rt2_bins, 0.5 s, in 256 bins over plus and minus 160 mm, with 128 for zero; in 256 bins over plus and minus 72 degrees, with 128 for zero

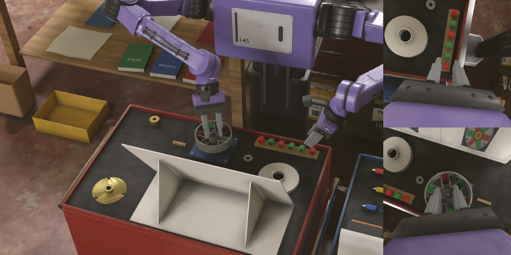R 484 -50 73, 43 22 -88, 46 -89 0, 30. L 423 234 69, -1 -46 -89, -100 2 0, 30. Base. Camera 1761 472 1403, -66 -31 -69, -35 93 -8

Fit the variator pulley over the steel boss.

0 128 128 128 128 128 128 134 128 128 128 128 128 128 175 128 128 128
